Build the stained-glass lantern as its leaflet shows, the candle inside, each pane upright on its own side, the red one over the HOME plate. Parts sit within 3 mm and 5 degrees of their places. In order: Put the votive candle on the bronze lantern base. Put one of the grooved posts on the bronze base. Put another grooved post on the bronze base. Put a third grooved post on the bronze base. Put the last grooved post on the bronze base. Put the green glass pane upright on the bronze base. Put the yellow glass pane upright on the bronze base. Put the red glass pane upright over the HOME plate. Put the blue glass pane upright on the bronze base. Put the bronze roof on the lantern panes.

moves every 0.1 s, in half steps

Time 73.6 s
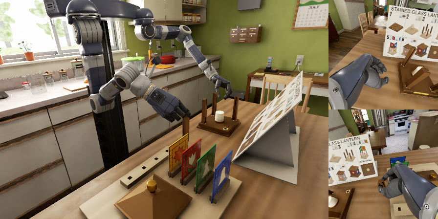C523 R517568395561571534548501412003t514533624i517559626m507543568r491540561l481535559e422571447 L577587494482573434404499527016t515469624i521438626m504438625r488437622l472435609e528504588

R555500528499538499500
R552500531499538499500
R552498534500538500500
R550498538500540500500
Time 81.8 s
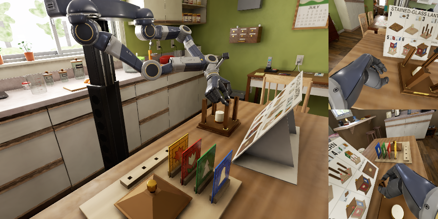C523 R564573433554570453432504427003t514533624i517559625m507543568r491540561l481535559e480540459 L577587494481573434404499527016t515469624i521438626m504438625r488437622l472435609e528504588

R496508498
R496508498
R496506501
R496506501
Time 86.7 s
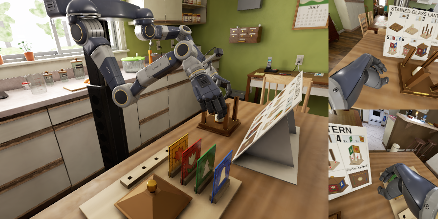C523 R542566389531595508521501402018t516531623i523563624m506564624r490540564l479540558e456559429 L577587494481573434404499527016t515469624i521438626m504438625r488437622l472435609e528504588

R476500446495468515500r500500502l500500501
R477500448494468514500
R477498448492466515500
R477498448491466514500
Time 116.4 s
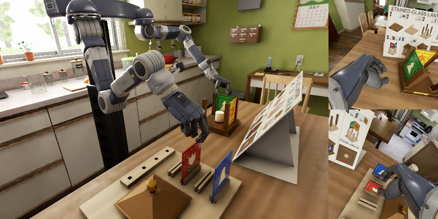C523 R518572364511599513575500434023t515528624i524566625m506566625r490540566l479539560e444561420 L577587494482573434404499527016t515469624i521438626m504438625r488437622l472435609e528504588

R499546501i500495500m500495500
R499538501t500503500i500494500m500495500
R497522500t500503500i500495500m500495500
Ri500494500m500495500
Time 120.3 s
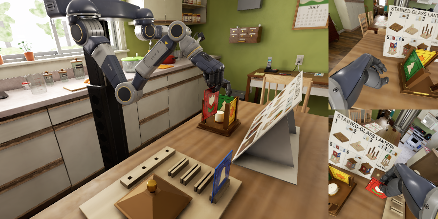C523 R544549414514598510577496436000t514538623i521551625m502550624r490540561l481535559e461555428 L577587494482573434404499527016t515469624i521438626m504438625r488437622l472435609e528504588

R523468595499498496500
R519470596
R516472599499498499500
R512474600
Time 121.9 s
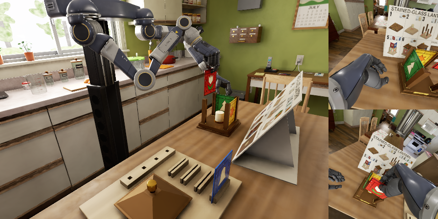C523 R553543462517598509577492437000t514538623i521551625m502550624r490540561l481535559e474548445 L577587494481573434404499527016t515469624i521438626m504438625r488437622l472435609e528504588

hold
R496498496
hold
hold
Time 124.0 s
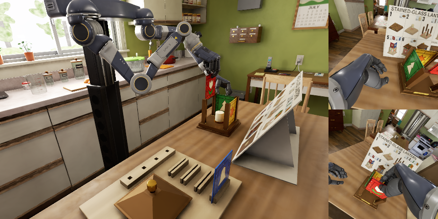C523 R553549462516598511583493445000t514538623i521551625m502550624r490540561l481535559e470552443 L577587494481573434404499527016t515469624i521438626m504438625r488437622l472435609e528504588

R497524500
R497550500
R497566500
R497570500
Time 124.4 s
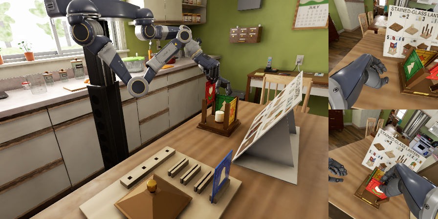C523 R554558462516598511583493445000t514538623i521551625m502550624r490540561l481535559e465556443 L577587494481573434404499527016t515469624i521438626m504438625r488437622l472435609e528504588

R497572500
R496568498
R496552498
R499534499
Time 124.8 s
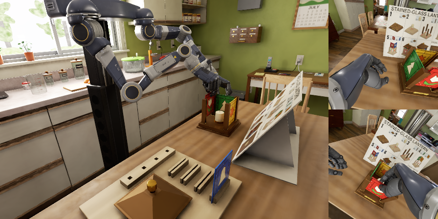C523 R553572462516598511583493445000t514538623i521551625m502550624r490540561l481535559e458560443 L577587494481573434404499527016t515469624i521438626m504438625r488437622l472435609e528504588

R499524499
R497518500
hold
hold
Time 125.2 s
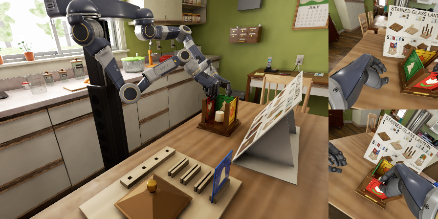C523 R554577462516598511583493445000t514538623i521551625m502550624r490540561l481535559e457561443 L577587494481573434404499527016t515469624i521438626m504438625r488437622l472435609e528504588

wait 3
R497498500
hold
hold
Rt502513495i499492497m502495497l500499501
R497496500t499500500i500499500m500499500l500501500
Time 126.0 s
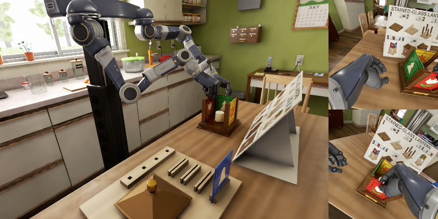C523 R554577462516598511583493445000t514538623i520552626m502550624r490540561l480535559e457561443 L577587494481573434404499527016t515469624i521438626m504438625r488437622l472435609e528504588

Rt500498500i500501500m499501500l500501500
R497492500t500497500i500503500m499503500l500501500
R497474500t500497500i500506501m499504500l501500500
R496456496t501493500i500511500m499509500r500500502l500501500
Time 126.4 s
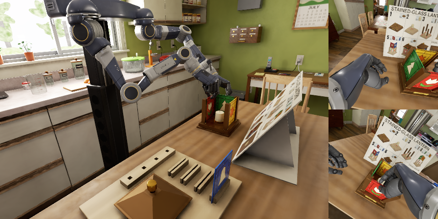C523 R554573462516598511583493445006t514534624i520556626m501553624r490541561l480536559e458561443 L577587494481573434404499527016t515469624i521438626m504438625r488437622l472435609e528504588

R494452478t501493500i501513500m501511501
R494454454500502500500i502509499m502510501r500499503l500502501
R491468424501502501500i503504499m504507501r500500502l500501500
R490484402501504501500t500499501i502501500r500500502l500501500
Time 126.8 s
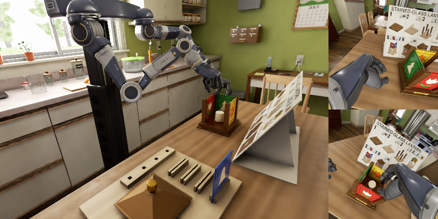C523 R553565450516598511582493444022t515528624i523566625m504565625r490540564l479537559e459559441 L577587494481573434404499527016t515469624i521438626m504438625r488437622l472435609e528504588

R488494390501504501500m503502500r500500502l500501500
R486498389501504501500r500500502e485500462
R485500390501504501500l500501500
R486502392501504501500l500501500
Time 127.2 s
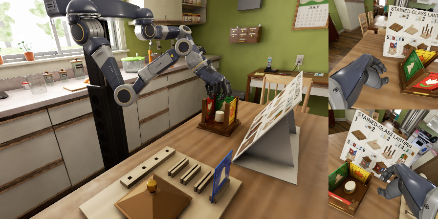C523 R550565426515598512581495441024t515527625i523567626m506566625r490540566l479538559e456560433 L577587494482573434404499527016t515469624i521438626m504438625r488437622l472435609e528504588

R486504392503506503500
R485500390
R482500390501504501500
R482498390501506501500
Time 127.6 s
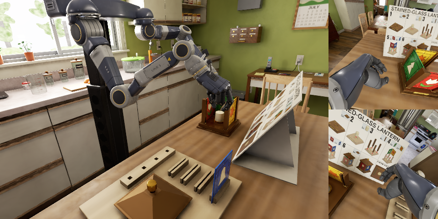C523 R547565402513598513578498438024t515527625i523567626m506566625r490540566l478539559e455559427 L577587494482573434404499527016t515469624i521438626m504438625r488437622l472435609e528504588

R480498391501506501500
R480498391500504503500
R479500393500504503500
R478500391500506500500
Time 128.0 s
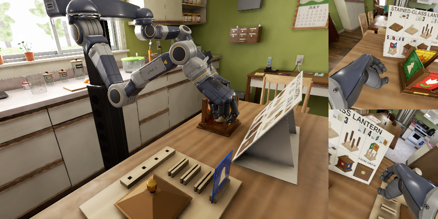C523 R543565378512598513576500435024t515528625i523567626m506566625r490540566l478539559e456555419 L577587494482573434404499527016t515469624i521438626m504438625r488437622l472435609e528504588

R478502391500504500500
R477504394500502500500
R479510398500502500500
R479516408
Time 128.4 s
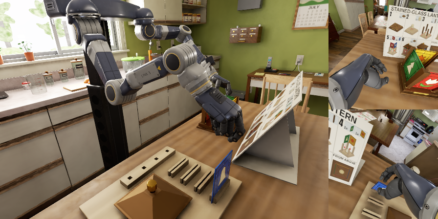C523 R538567356511598514575501434024t515528625i523567626m506566625r490540566l478539559e456549410 L577587494482573434404500527016t515469624i521438626m504438625r488437622l472435609e528504588

R484518434
R489520464
R495514486
R496504496
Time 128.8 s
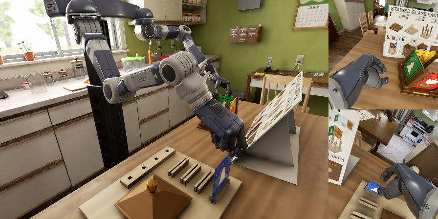C523 R537571348511598514575500434024t515528625i523567626m506566625r490540566l478539559e456546407 L577587494482573434404499527016t515469624i521438626m504438625r488437622l472435609e528504588

hold
R497500500
hold
hold
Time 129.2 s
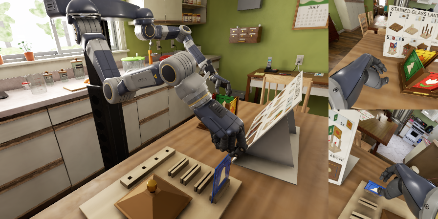C523 R537571348512598513575500434024t515528625i523567626m506566625r490540566l478539559e456546407 L577587494482573434404499527016t515469624i521438626m504438625r488437622l472435609e528504588

R499518501t500505500i501495500m501497501
R500536500t500506500i501494500m501496501
R500542500t500506500i500494500m500495500
R499534501t500506500i500494500m500494500
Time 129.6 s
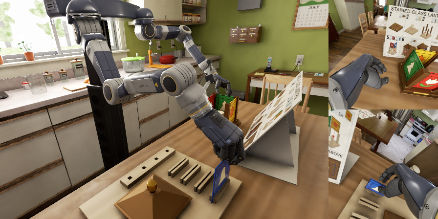C523 R537578348511598514575500434013t515533625i524561626m506562626r490540566l478539559e455547408 L577587494482573434404499527016t515469624i521438626m504438625r488437622l472435609e528504588

R499520501t500505500i500494500m500494500
R497506500t500505500i500494500m500494500
Rt500506500i500493500m500494500
Rt500506499m500494499
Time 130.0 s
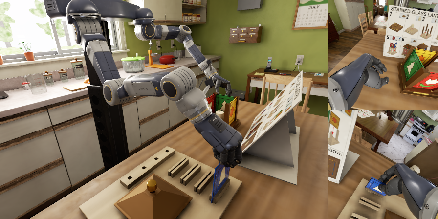C523 R537580348512598513575500434001t515539625i524554627m506555626r490540566l478539559e455548408 L577587494482573434404500527016t515469624i521438626m504438625r488437622l472435609e528504588

Rt500506498i499496498m500497498
Rt502516493i497492496m499493496r500500498l500501498
Rt503526488i496488494m499489494r500500497l501500497
Rt504528486i497486493m499488493l501501497
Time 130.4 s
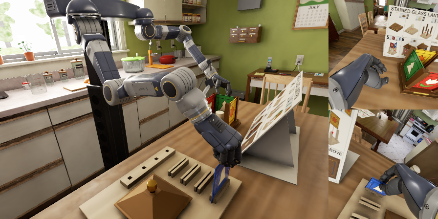C523 R537580348512598513575500434000t515541624i523553626m507554625r490540564l479539557e455548408 L577587494482573434404499527016t515469624i521438626m504438625r488437622l472435609e528504588

Rt504527487r500500497l501501497
Rm498488493r500500497
Ri495486494l500500498
Rm497488494r500500497l500500498
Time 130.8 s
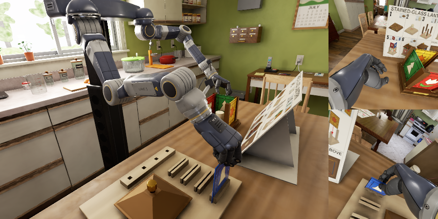C523 R537580348512598513575500434000t516541624i525553625m508553625r490540561l479540555e455548408 L577587494482573434404499527016t515469624i521438626m504438625r488437622l472435609e528504588

R499496501
R500496503r500501497l500501498
hold
hold
Rr500501498l500501498
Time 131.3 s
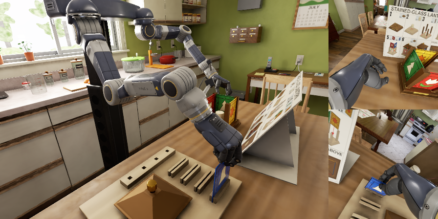C523 R537580348512598513575500434000t515541624i524553625m507553625r490541557l478542551e455548408 L577587494482573434404499527016t515469624i521438626m504438625r488437622l472435609e528504588

hold
Rl501499503
Rl501499503
Rl501499503
Rl502498502
hold
Rl502498502
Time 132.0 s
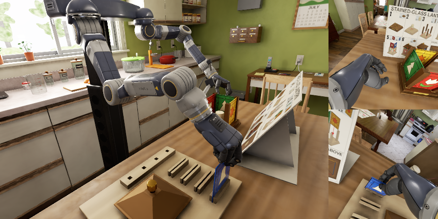C523 R537580348512598513575500434000t515541624i524553625m507553625r490542556l480538555e455548408 L577587494482573434404499527016t515469624i521438626m504438625r488437622l472435609e528504588

hold
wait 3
R496478501
R497456505
R500440521499494499500
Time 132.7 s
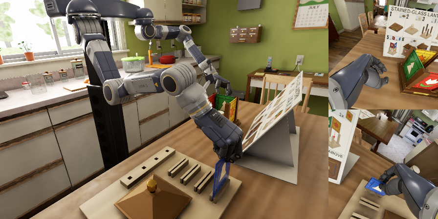C523 R537576348512598513575500434000t515541624i524553625m507553625r490542556l480538556e455547408 L577587494482573435404499527016t515469624i521438626m504438625r488437622l472435609e528504588

R506440543500488500500
R511450560500478500500
R512462570499468499500
R509472573499462499500e499502501
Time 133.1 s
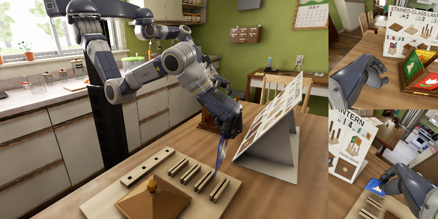C523 R540565360510599514585499447000t515541624i524553625m507554625r490542556l480538556e456548409 L577587494481573434404499527016t515469624i521438626m504438625r488437622l472435609e528504588

R510478571500462500500
R510480569501462499500
R509478570501462499500
R509478570500462497500
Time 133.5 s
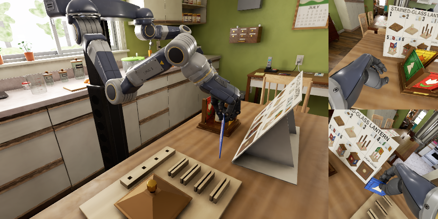C523 R542561376507599516596498473000t515541624i524553625m507554625r490542556l480538556e457548410 L577587494482573435404499527016t515469624i521438626m504438625r488437622l472435609e528504588

R509480570500462497500
R509480570501462499500
R509478570501462499500
R509478570501462499500
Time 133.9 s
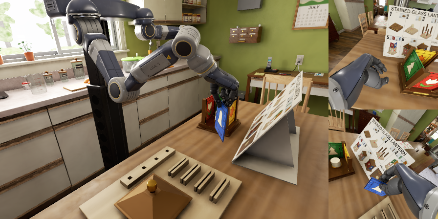C523 R545556391503598517600497501000t515541624i524553625m507554625r490542556l480538556e460547411 L577587494482573434404499527016t515469624i521438626m504438625r488437622l472435609e528504588

R509478570501462499500
R508478568501462499500
R509476570500462497500
R508474568500464497500
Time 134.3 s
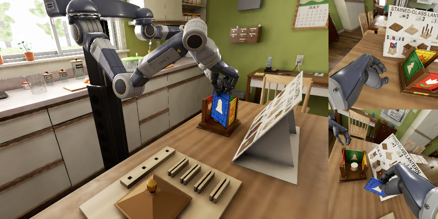C523 R547552406499598518595495530000t515541624i524553625m507554625r490542556l480538556e464544413 L577587494482573434404499527016t515469624i521438626m504438625r488437622l472435609e528504588

R506474570501464499500
R506474570501462499500
R508474568501462499500
R506474567501462499500
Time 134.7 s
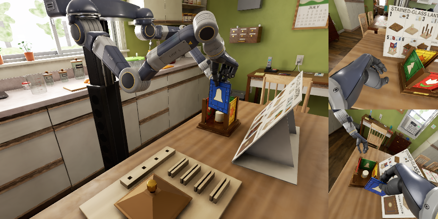C523 R549547422495598517583494556000t515541624i524553625m507554625r490542556l480538556e471539415 L577587494482573434404499527016t515469624i521438626m504438625r488437622l472435609e528504588

R506476570501464499500
R507478574501466499500
R506480575501470499500
R504492558501480499500
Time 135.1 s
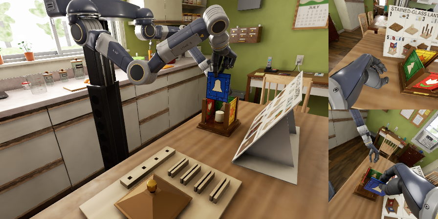C523 R552542437491598516566493575000t515541624i524553625m507554625r490542556l480538556e477534420 L577587494482573434404499527016t515469624i521438626m504438625r488437622l472435609e528504588

R501504537
R498506515
R497502505501500499500
hold
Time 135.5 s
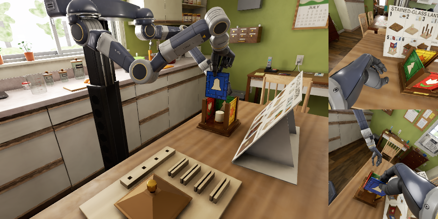C523 R552543443491598516563493577000t515541624i524553625m507554625r490542556l480538556e478534422 L577587494482573434404499527016t515469624i521438626m504438625r488437622l472435609e528504588

hold
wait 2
R496500498
R495500497
hold
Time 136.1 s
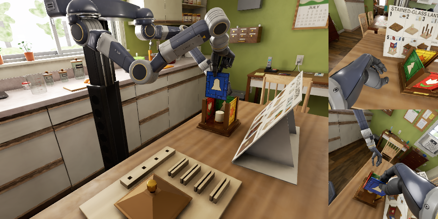C523 R552543443491598517563493577000t515541624i524553625m507554625r490542556l480538556e478534422 L577587494481573434404499527016t515469624i521438626m504438625r488437622l472435609e528504588

hold
hold
hold
R496500498499502499500
R495504497499504499500
